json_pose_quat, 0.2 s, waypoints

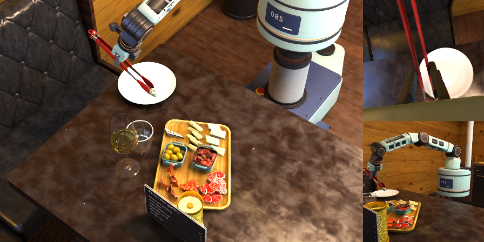R 774 -260 125, 0 -42 -91, -100 0 0, 22. Camera 1748 751 1475, -51 -39 -76, -61 79 0
{"arm": {"position": [0.774, -0.260, 0.125], "rotation": [0.153, 0.691, -0.690, 0.150], "gripper": 0.022}}

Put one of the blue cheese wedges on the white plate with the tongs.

{"arm": {"position": [0.754, -0.313, 0.124], "rotation": [0.158, 0.668, -0.711, 0.150], "gripper": 0.016}}
